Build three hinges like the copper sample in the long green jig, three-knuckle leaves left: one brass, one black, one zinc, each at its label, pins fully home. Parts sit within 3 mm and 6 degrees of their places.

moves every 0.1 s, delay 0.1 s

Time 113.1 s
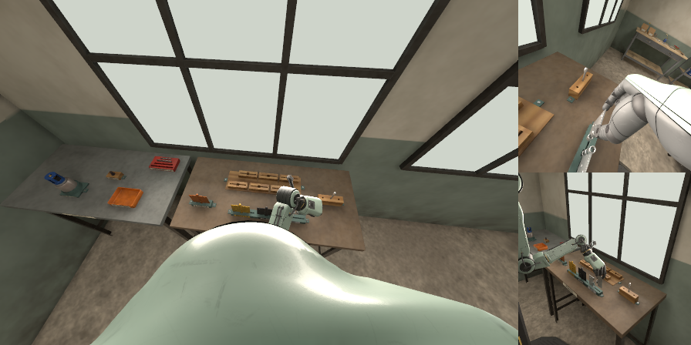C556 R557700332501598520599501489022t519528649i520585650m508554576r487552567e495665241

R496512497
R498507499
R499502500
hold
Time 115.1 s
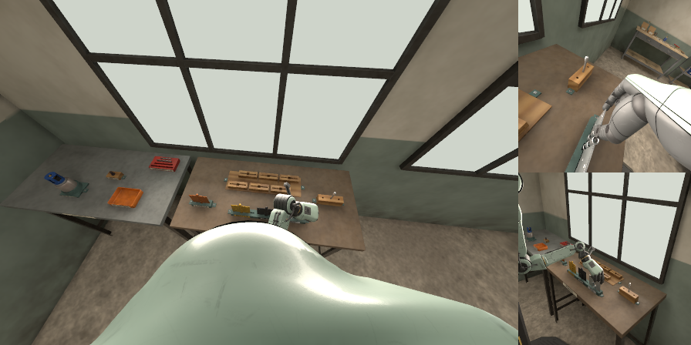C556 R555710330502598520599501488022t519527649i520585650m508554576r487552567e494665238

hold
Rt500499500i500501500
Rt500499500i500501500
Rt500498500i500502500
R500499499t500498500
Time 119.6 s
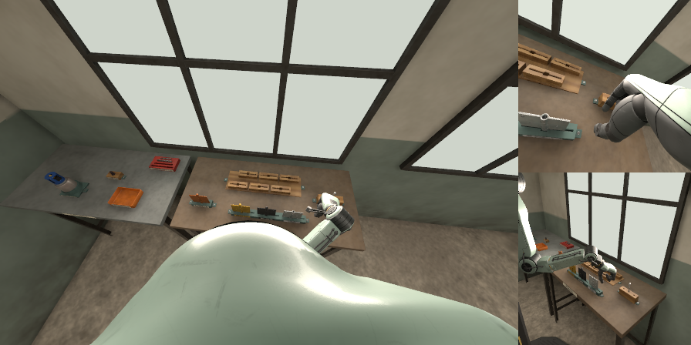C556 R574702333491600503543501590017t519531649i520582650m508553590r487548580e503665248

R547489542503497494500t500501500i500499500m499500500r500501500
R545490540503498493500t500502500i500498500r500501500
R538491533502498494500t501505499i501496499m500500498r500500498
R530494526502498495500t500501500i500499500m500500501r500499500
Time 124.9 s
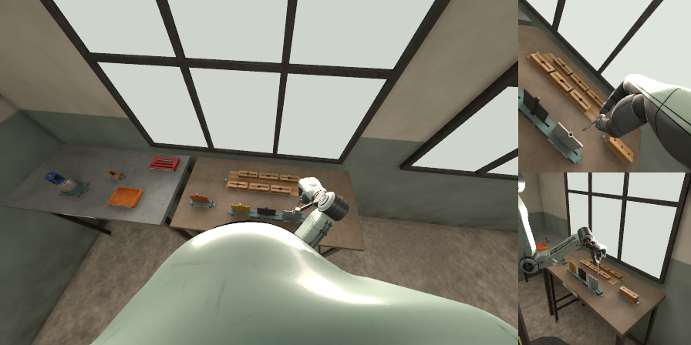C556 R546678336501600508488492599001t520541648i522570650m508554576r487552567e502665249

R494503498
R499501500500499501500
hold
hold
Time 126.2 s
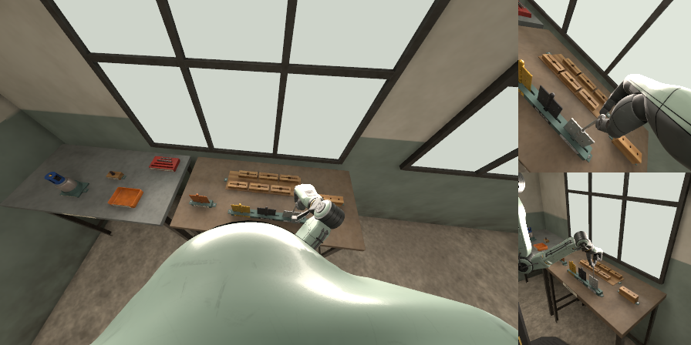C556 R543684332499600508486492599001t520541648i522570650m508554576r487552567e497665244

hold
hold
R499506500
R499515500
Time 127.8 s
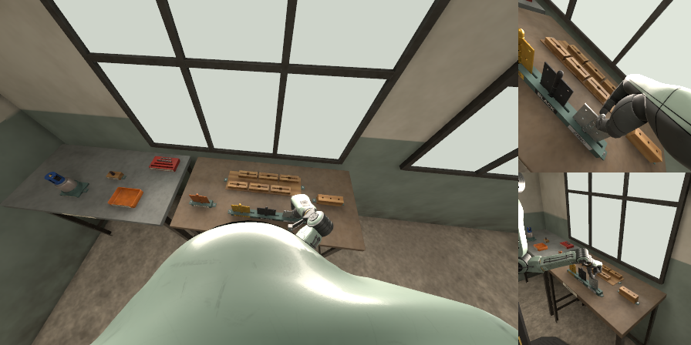C556 R543707332499600508486492599001t520541648i522570650m508554576r487552567e492665239

R500501500t501506498i501495498
R499500500t500502500i500498500
Rt500499500i500501500
hold
Rt500499500
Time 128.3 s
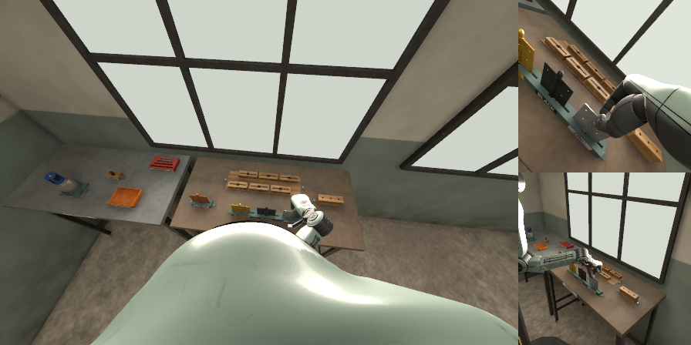C556 R543707332499600508486492599003t520540649i522571651m508554576r487552567e492665239

Rt500499500i500501500
Rt500497500i499503500
R501496500t500494500i499506500m500499503r500499503
R500487500t500495500m500497505r500499506
R500478497501500500500t500499500i500502500m500497507r500499506
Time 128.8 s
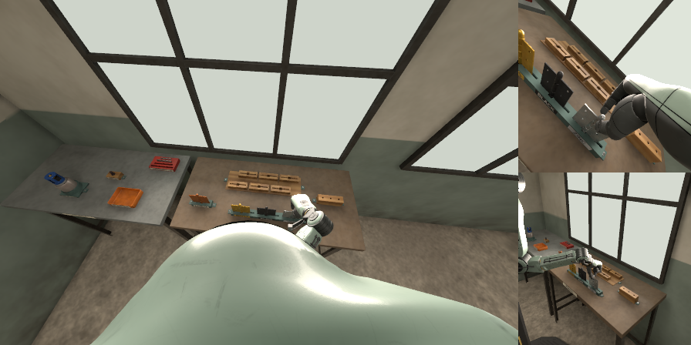C556 R543706332499600508486492599009t520536649i521575650m508553578r487551569e492665239

R501475489502500499500t500498500i499503500m500500508r500499507
R501472479504500498500t500495500i499506500m500501506r500499505
R501468471507500498500t500491500i499509500m500502504r500498505
R501469469507500499500t500489500i499510500m500500503
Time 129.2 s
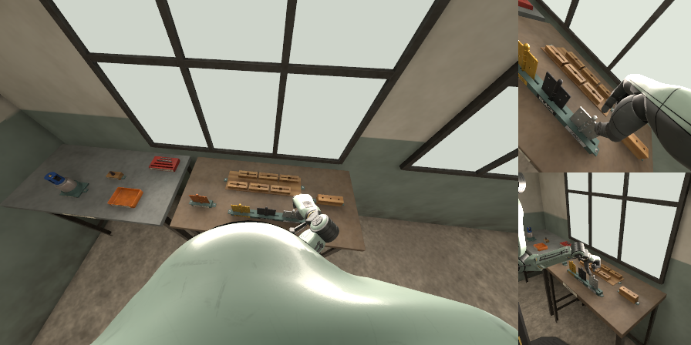C556 R543694325501599513486487598015t519532649i520581650m508552587r487550577e489665237

R501476475505500499500i499509500m500500503
R501486485503500499500t500495500m500500502
R501494494
hold
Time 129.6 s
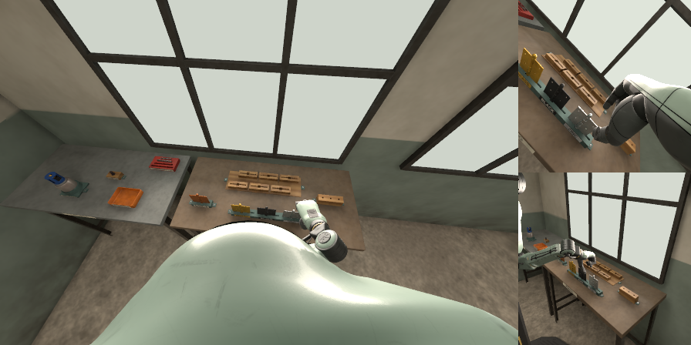C556 R544685316503598521485480597030t519522649i519591650m508552590r487548579e482664235

hold
hold
hold
hold
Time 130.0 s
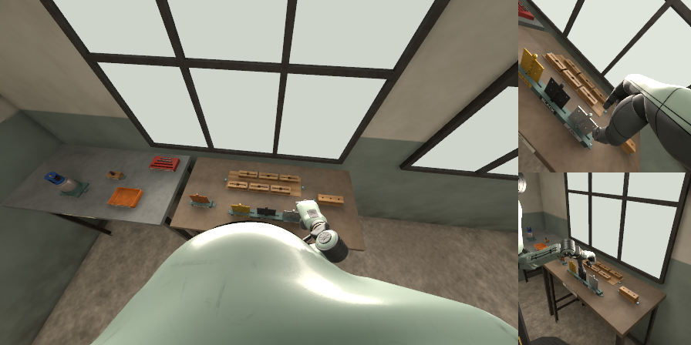C556 R544685316503598521485480597031t519522649i519591650m508552590r487548579e482664235

hold
hold
hold
hold
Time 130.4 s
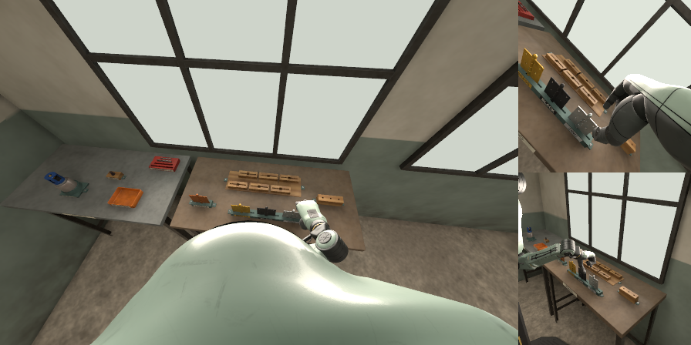C556 R544685316503598521485480597031t519522649i519591650m508552590r487548579e482664235

hold
hold
hold
hold
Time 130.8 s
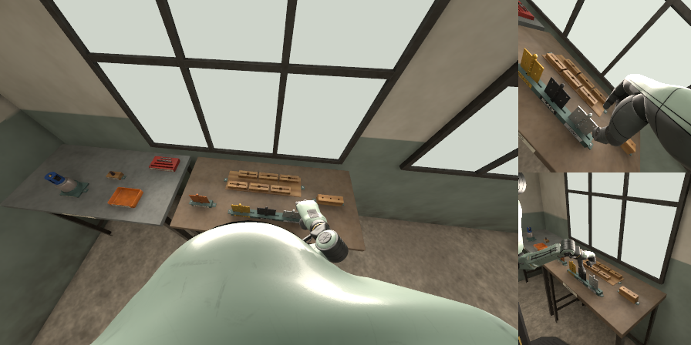C556 R544685316503598521485480597031t519522649i519591650m508552590r487548579e482664235

done
